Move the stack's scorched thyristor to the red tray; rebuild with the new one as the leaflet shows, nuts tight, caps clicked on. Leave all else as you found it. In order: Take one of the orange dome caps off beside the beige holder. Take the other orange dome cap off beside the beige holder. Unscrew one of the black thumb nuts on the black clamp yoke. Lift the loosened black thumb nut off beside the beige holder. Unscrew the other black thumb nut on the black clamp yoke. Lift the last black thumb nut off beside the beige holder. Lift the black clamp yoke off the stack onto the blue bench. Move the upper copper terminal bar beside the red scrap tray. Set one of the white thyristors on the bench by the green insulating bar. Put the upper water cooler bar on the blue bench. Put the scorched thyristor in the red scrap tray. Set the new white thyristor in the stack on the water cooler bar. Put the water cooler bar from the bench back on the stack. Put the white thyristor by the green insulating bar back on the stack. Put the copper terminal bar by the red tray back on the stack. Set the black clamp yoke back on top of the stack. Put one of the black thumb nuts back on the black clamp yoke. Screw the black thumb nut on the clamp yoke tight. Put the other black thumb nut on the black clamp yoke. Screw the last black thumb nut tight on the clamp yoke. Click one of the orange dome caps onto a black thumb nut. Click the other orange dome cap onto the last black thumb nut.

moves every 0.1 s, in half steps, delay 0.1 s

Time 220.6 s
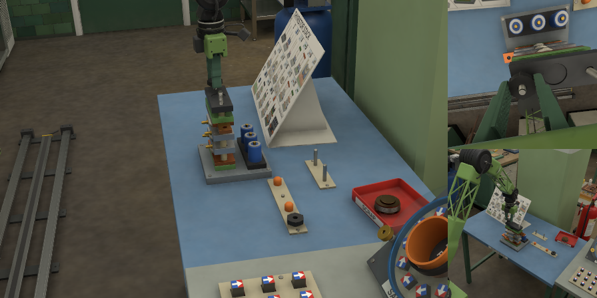C528 R487651616500600500519500402034e407507594

R503502500500582500500
R503502500500584500500
R503502500500584500500
R503502500500582500500
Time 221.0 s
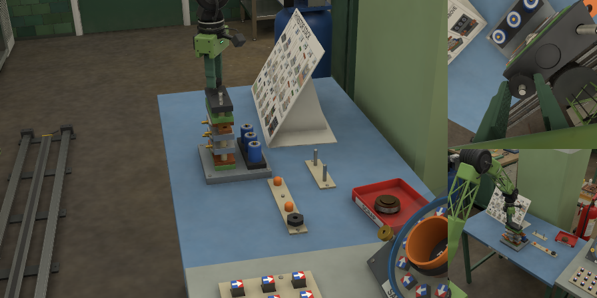C528 R487651616500600499451499413034e407507594

R503502500500582500500
R501502498500584500500
R501502498500584500500
R501502498500582500500
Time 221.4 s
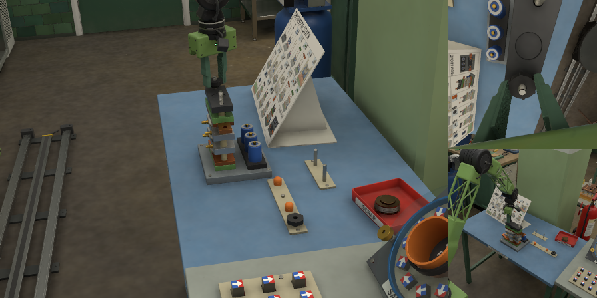C528 R487651616500600500413500450034e407507594

R501502498500582500500
R501502498500584500500
R501502498500584500500
R501502498500582500500
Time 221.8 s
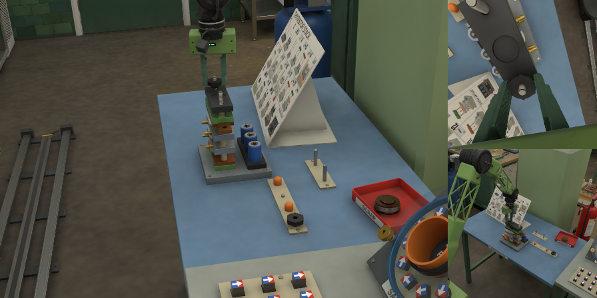C528 R487651616500600500400500509034e407507594

R501502498500582500500
R501502498500584500500
R501502498500584500500
R501502498500582500500
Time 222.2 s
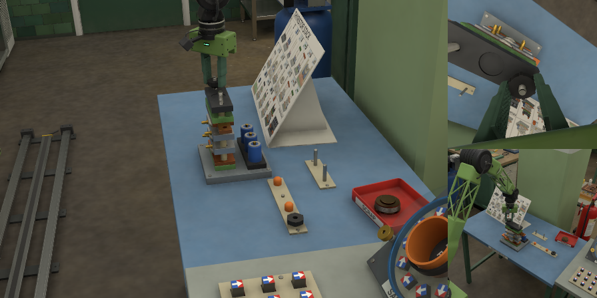C528 R488651616500600500429499571034e407507594

R501502498500572500500
R501502498500542500500
hold
R501502498500504500500
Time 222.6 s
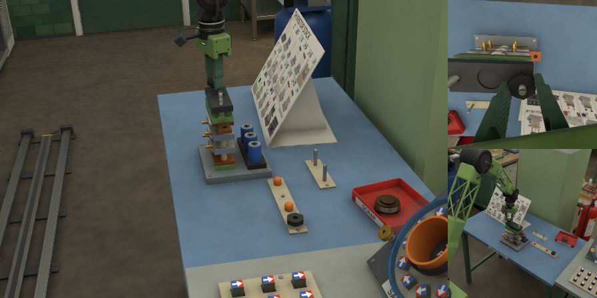C528 R488651616500600500456499590034e407507594

hold
hold
R501502498500492500510
R501502498500480500500
